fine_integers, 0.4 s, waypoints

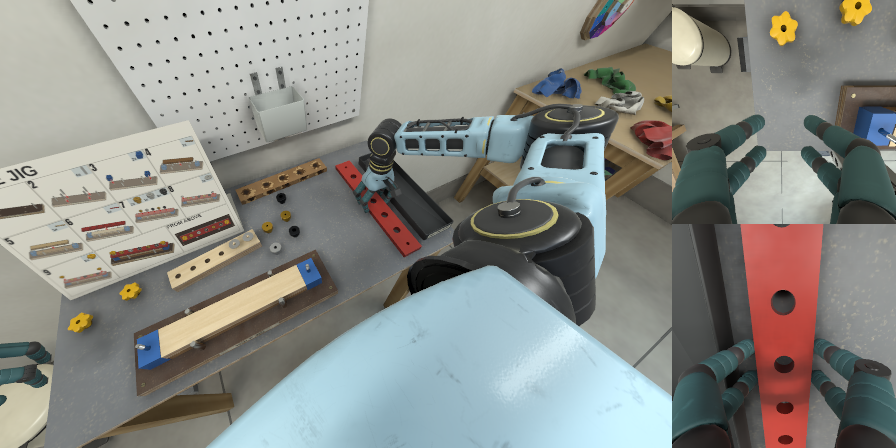R 396 -440 17, 0 0 -100, 21 98 0, 54, tips 19 -35 131, 19 35 131, -19 36 131, -19 -36 131. L 444 333 123, 0 0 -100, -22 -98 0, 38, tips 19 27 131, 19 -27 131, -19 -27 131, -19 27 131. Base. Camera 108 -47 577, 43 -37 -82, -64 -76 0
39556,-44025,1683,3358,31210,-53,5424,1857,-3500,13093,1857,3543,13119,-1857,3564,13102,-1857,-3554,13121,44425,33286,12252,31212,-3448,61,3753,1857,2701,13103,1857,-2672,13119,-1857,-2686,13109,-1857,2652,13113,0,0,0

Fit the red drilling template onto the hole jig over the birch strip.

39489,-43961,2566,3360,31209,-41,3492,1856,-1525,12671,1857,567,12318,-1857,610,12374,-1857,-610,12389,44435,33260,12257,31199,-3449,62,3744,1857,2663,13102,1857,-2709,13125,-1857,-2682,13145,-1857,2689,13119,6,2,1
